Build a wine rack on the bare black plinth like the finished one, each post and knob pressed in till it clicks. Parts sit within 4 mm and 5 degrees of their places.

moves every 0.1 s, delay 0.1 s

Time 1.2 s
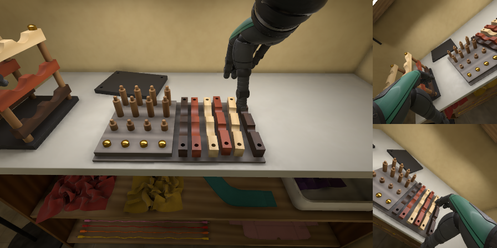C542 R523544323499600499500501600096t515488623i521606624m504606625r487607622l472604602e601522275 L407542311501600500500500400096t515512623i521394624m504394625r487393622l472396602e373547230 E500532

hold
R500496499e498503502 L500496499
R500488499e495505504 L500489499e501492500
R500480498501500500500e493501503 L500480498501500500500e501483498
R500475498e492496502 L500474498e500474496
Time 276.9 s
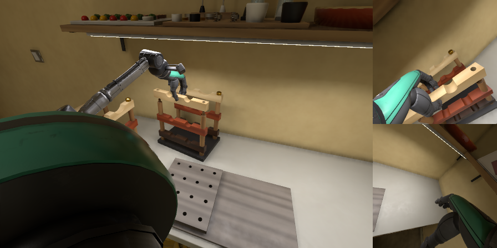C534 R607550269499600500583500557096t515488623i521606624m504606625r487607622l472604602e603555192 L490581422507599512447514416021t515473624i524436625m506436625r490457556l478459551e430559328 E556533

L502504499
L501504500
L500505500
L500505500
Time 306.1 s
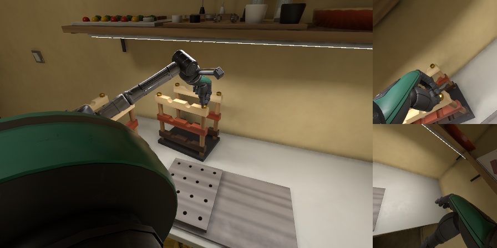C533 R607550270499600501583500557096t515488623i521606624m504606625r487607622l472604602e603555193 L516580407505599509453511412000t515462624i523447623m506448622r490459561l478460555e437560334 E556533

L499508501
L500503500
L500497499500500501500
L499492499502500500500
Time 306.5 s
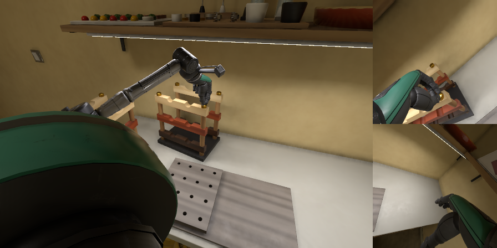C534 R607550269499600500583500556096t515488623i521606624m504606625r487607622l472604602e603555192 L516580406504600507453508412000t516458623i523446624m506447623r490459561l478460555e437559333 E556533

L499492499t500497499i500502500m500501500
Lt499505502i500498501m501497502r500500502l500500502
hold
Lr500500502
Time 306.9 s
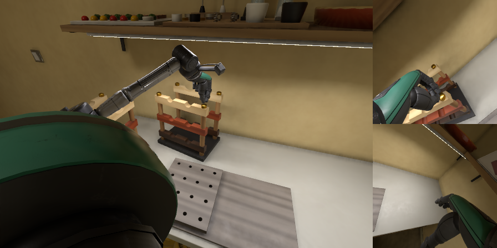C534 R607550269499600500583500557096t515488623i521606624m504606625r487607622l472604602e603555192 L515578406504599509453510412000t515459624i523445625m506446625r490459562l478460556e436559333 E556533

Lt500502500m500499500r500500502l500500502
Lr500500502
L499499495t500505500i500495500m500495500r500500502
L498499487t500511500i500490500m500490500
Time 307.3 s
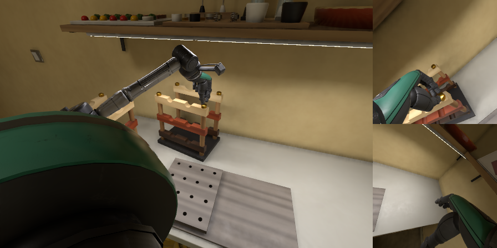C534 R607550269499600500582500557096t515488623i521606624m504606625r487607622l472604602e603555192 L515578406504599509453510412004t515462624i523443625m506444625r490459564l478460558e436559332 E556533

L496499476t500515500i500485500m500485500r500501501l501501501
L494499467t500517500i501483500m500483500
L497500460500499500500t500514500i500486500m500486500
L503501456i500492500
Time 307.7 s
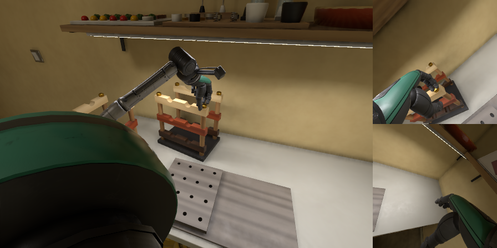C534 R607550269499600500583500557096t515488623i521606624m504606625r487607622l472604602e603555192 L514577394505599510453511412039t515479624i524426625m506426625r490460566l479461559e434566329 E556533

L510503455e495509492
L515505456e497504496
L515506459e499502498
L514505463
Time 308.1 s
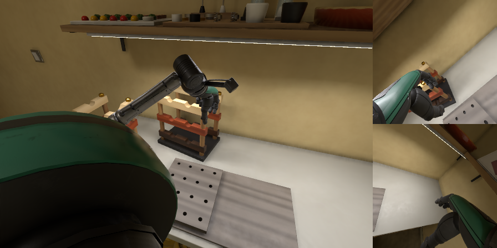C534 R607550269499600500583500556096t515488623i521606624m504606625r487607622l472604602e603555192 L519579375505599510454511412050t515486624i523421625m507420625r490460566l479461559e432572325 E556533

L511503470
L508502479
L505502488
L502501495
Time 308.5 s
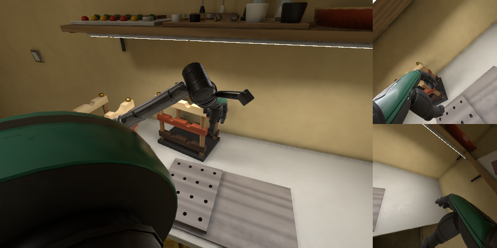C534 R607550269499600500583500557096t515488623i521606624m504606625r487607622l472604602e603555192 L523580363504599510454510412050t515486624i523421625m507420625r490460566l479461559e433572325 E556533

hold
hold
hold
hold
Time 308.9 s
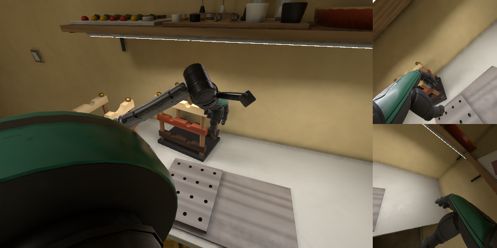C534 R607550269499600500583500557096t515488623i521606624m504606625r487607622l472604602e603555192 L523580363504599509454510412050t515486624i523421625m507420625r490460566l479461559e433572325 E556533

hold
hold
hold
hold
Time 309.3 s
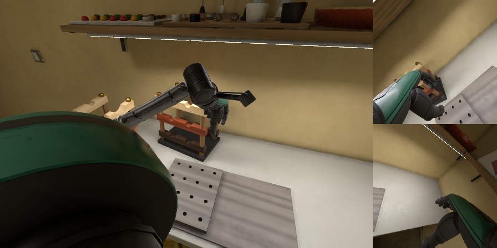C534 R607550269499600500583500557096t515488623i521606624m504606625r487607622l472604602e603555192 L523580363504599509454510412050t515486624i523421625m507420625r490460566l479461559e433572325 E556533

done
